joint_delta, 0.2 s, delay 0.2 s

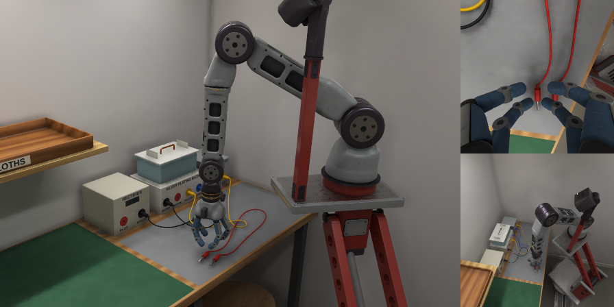R joints -77 55 124 2 1 -157, 258 408 47, 0 0 -100, -61 -79 0, 30, tips 18 -23 131, 18 23 131, -18 15 146, -18 -15 147. Torso joints 581. Base. Camera -1076 689 861, 91 -23 -35, -23 -97 5

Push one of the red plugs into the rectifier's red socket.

R500553476451469549499t500500500i500500500m500500500r500500500 B500500500
